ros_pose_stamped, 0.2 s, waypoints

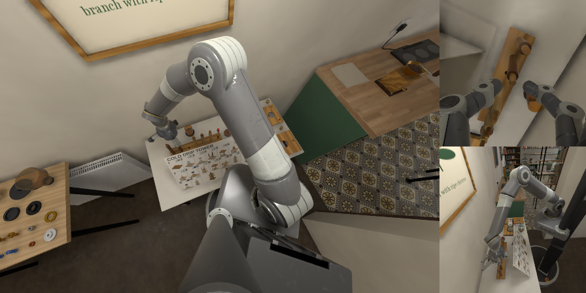R 253 529 203, 0 0 -100, 56 83 0, 31, tips 0 -28 176, 30 125 157, 0 26 178, -30 125 157. Base. Head 17 69. Camera -6 173 996, 35 10 -93, 29 -96 0
pose: {position: {x: 0.2531, y: 0.5290, z: 0.2027}, orientation: {x: -0.291, y: -0.957, z: 0.001, w: 0.000}}
gripper: {position: 0.0306}
thumb: {thumb_x: 0.0000, thumb_y: -0.0279, thumb_z: 0.1757}
index: {index_x: 0.0303, index_y: 0.1247, index_z: 0.1568}
middle: {middle_x: 0.0000, middle_y: 0.0260, middle_z: 0.1780}
ring: {ring_x: -0.0303, ring_y: 0.1249, ring_z: 0.1565}
base: {forward: 0.0000, left: 0.0000, turn_left: 0.000}
head: {pan: 0.291, tilt: 1.199}

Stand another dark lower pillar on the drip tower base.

pose: {position: {x: 0.2531, y: 0.5294, z: 0.1790}, orientation: {x: -0.290, y: -0.957, z: 0.000, w: 0.000}}
gripper: {position: 0.0304}
thumb: {thumb_x: 0.0000, thumb_y: -0.0280, thumb_z: 0.1756}
index: {index_x: 0.0303, index_y: 0.1250, index_z: 0.1567}
middle: {middle_x: 0.0000, middle_y: 0.0261, middle_z: 0.1779}
ring: {ring_x: -0.0303, ring_y: 0.1241, ring_z: 0.1569}
head: {pan: 0.288, tilt: 1.198}
